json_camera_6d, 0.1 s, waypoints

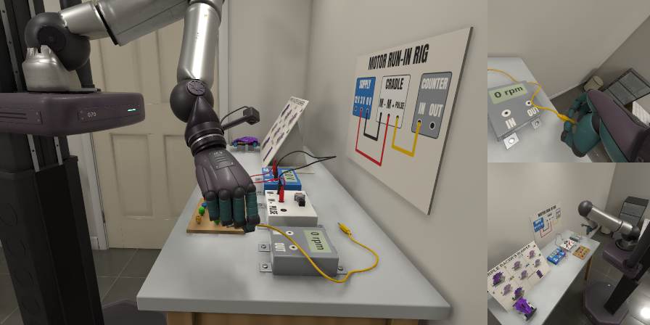R -4 109 429, 12 96 26, 44 19 -88, 0, tips 18 36 107, 19 55 109, 7 45 63, -10 43 56, -22 41 51. Base. Camera 315, 1 -96 -28
{"arm": {"position": [-0.004, 0.109, 0.429], "rotation": [0.889, -0.217, 0.402, 0.442, 0.186, -0.877], "gripper": 0.000, "thumb": [0.018, 0.036, 0.107], "index": [0.019, 0.055, 0.109], "middle": [0.007, 0.045, 0.063], "ring": [-0.010, 0.043, 0.056], "little": [-0.022, 0.041, 0.051]}, "base": [0.000, 0.000, 0.000]}

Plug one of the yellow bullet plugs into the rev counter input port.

{"arm": {"position": [-0.065, 0.157, 0.477], "rotation": [0.975, -0.170, 0.145, 0.187, 0.268, -0.945], "gripper": 0.000, "thumb": [0.021, 0.056, 0.094], "index": [0.023, 0.037, 0.095], "middle": [0.006, 0.044, 0.064], "ring": [-0.010, 0.043, 0.057], "little": [-0.021, 0.041, 0.052]}, "base": [0.000, -0.001, 0.000]}
